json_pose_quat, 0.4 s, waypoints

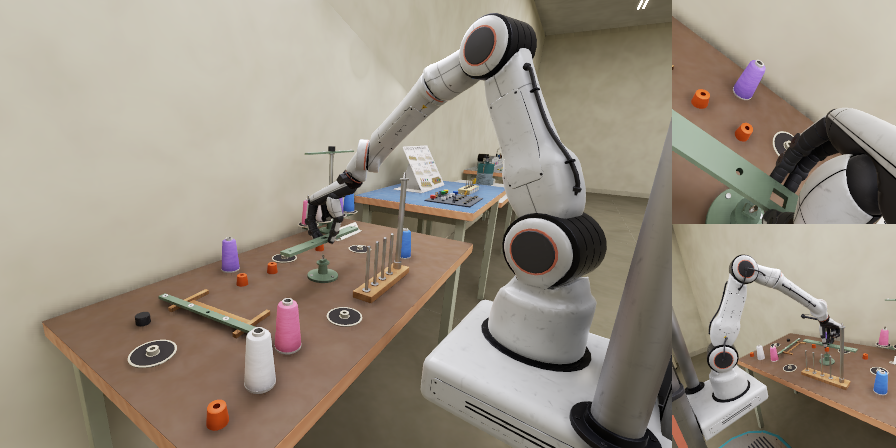R 677 -115 135, 0 0 -100, 99 11 0, 29, tips 21 40 176, 33 91 178, 9 91 178, -14 61 79, -31 59 72. Base. Camera -11 640 458, 62 -73 -27, -76 -65 3
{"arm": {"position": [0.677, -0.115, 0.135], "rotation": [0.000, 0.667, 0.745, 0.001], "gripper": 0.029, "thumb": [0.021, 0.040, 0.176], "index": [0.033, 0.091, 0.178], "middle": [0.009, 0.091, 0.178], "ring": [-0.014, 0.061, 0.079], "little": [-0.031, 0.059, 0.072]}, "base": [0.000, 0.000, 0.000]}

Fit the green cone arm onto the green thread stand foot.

{"arm": {"position": [0.676, -0.111, 0.120], "rotation": [0.003, 0.668, 0.744, 0.005], "gripper": 0.015, "thumb": [0.025, 0.080, 0.160], "index": [0.030, 0.071, 0.171], "middle": [0.008, 0.069, 0.169], "ring": [-0.015, 0.061, 0.079]}}
